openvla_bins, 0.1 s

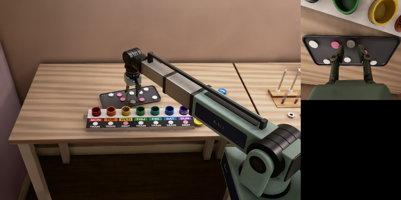R -87 -21 1493, -3 77 64, -93 21 -30, 38. Base. Camera 1842, 3 -77 -64

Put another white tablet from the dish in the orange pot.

128 135 134 128 131 131 101 128 128 128
